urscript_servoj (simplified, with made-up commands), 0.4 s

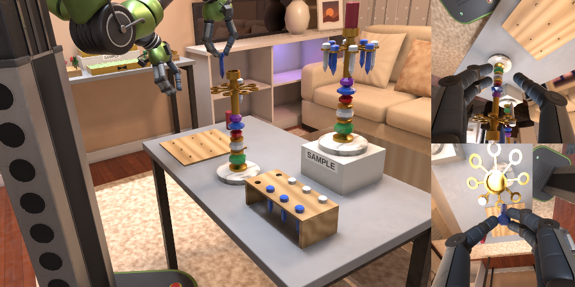R joints -58 12 105 -21 -81 -151, 377 183 383, 2 0 -100, -90 -43 -2, 13, tips 0 -16 145, 12 14 146, -12 14 146. L joints -22 -54 130 -45 -63 -69, 220 239 269, 31 -14 -94, 42 91 0, 31, tips 0 25 145, 12 -24 147, -12 -24 147. Torso joints 827. Base. Camera 379 -888 538, -3 92 -39, 100 1 -7
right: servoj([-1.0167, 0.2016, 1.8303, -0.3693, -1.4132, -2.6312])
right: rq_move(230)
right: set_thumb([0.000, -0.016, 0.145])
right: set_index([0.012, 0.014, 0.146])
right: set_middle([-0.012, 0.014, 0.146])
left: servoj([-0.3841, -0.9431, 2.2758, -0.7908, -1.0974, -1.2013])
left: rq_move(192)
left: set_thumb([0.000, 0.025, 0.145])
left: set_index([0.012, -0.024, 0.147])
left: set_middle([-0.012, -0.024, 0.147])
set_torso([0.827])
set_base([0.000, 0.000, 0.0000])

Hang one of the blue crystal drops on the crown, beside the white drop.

right: servoj([-1.0157, 0.2276, 1.7705, -0.3663, -1.3722, -2.6191])
right: rq_move(255)
right: set_thumb([0.000, -0.007, 0.142])
right: set_index([0.012, 0.007, 0.144])
right: set_middle([-0.012, 0.006, 0.143])
left: rq_move(193)
left: set_thumb([0.000, 0.024, 0.146])
set_base([0.000, 0.000, 0.0001])
